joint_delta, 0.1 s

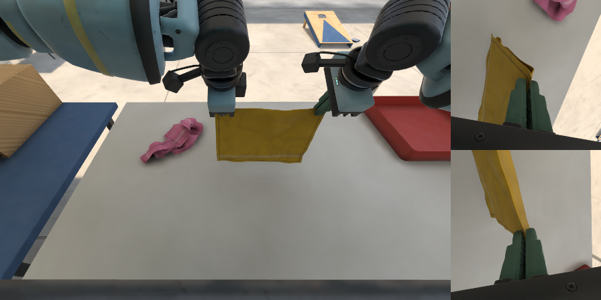R joints 123 50 -82 113 77 -89 -28, 542 -228 262, 42 1 -91, 91 1 42, 3. L joints 140 14 -102 97 87 -78 -6, 541 7 263, 43 0 -90, 90 1 43, 3. Torso joints 408. Base. Head 0 50. Camera 190 0 529, 64 0 -77, 0 -100 0

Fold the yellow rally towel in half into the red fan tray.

R510492509485474509491502 L513498502483474502492501 B500500500
